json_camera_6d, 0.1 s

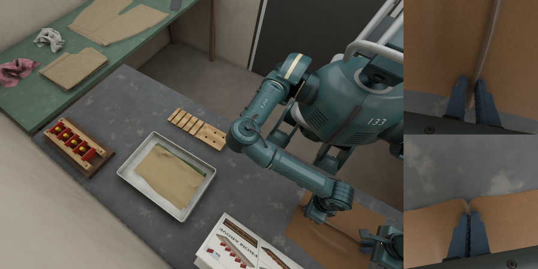R 378 269 708, 5 50 86, 57 -72 39, 3. L 535 369 644, 4 50 87, 57 -72 39, 13. Base. Camera 1576, -4 -49 -87
{"right": {"position": [0.378, 0.269, 0.708], "rotation": [-0.818, -0.478, 0.321, 0.574, -0.721, 0.389], "gripper": 0.003}, "left": {"position": [0.535, 0.369, 0.644], "rotation": [-0.818, -0.483, 0.311, 0.573, -0.722, 0.387], "gripper": 0.013}, "base": [0.000, 0.000, 0.000]}

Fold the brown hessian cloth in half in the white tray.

{"right": {"position": [0.378, 0.269, 0.712], "rotation": [-0.818, -0.479, 0.318, 0.573, -0.724, 0.384], "gripper": 0.005}, "left": {"position": [0.535, 0.371, 0.647], "rotation": [-0.818, -0.485, 0.308, 0.573, -0.724, 0.384], "gripper": 0.007}, "base": [0.000, 0.000, 0.000]}
